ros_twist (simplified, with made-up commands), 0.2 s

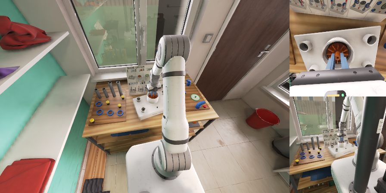R 568 -59 140, 0 1 -100, 14 -99 -1, 17. Base. Head -12 49. Camera 0 134 790, 65 -13 -75, -20 -98 0

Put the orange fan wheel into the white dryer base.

twist: {linear: {x: 0.000, y: -0.001, z: -0.027}, angular: {x: 0.00, y: 0.00, z: 0.00}}
gripper: {position: 0.008}
cmd_vel: {linear: {x: 0.000, y: 0.000}, angular: {z: 0.00}}
head: {pan: 0.00, tilt: 0.00}
